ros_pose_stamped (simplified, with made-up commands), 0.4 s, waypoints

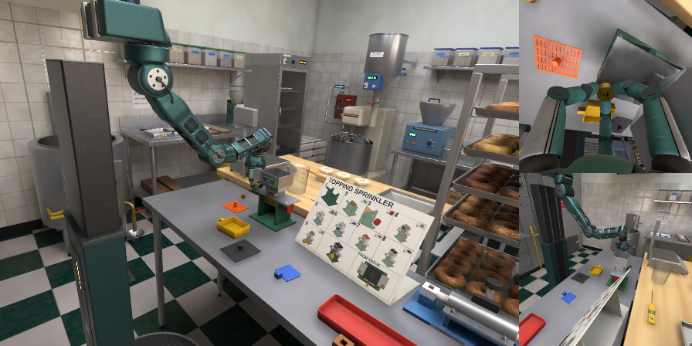R 570 34 147, 0 -13 -99, -9 -99 13, 20, tips 0 -19 151, 17 10 150, -14 8 150. Base. Camera -288 -886 634, 65 69 -32, 74 -67 6
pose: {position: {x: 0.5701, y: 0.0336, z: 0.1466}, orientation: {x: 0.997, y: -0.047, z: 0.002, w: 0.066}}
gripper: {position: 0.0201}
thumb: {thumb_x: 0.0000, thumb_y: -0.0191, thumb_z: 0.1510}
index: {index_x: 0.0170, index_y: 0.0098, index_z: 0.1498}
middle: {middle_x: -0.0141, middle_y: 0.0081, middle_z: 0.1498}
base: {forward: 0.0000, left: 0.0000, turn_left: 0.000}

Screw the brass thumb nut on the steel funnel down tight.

pose: {position: {x: 0.5724, y: 0.0346, z: 0.1473}, orientation: {x: 0.997, y: -0.040, z: 0.005, w: 0.073}}
gripper: {position: 0.0227}
thumb: {thumb_x: 0.0000, thumb_y: -0.0201, thumb_z: 0.1510}
index: {index_x: 0.0182, index_y: 0.0109, index_z: 0.1500}
middle: {middle_x: -0.0151, middle_y: 0.0081, middle_z: 0.1498}
base: {forward: 0.0002, left: 0.0000, turn_left: 0.001}
